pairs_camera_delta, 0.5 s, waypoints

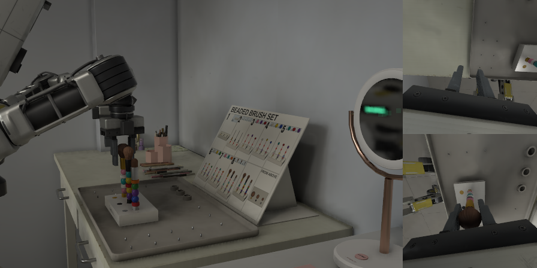R -216 73 1188, 0 99 16, 85 -8 52, 36. L -300 26 1376, 1 99 16, 24 15 -96, 30. Base. Camera 1147, 0 -99 -16

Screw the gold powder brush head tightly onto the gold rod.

R: position x=+0 y=+0 z=+0 rotation rx=+0.3 ry=+59.2 rz=+9.5 grip=-10 | L: position x=+0 y=+0 z=+0 | base forward=+0 left=+0 turn_left=+0.0
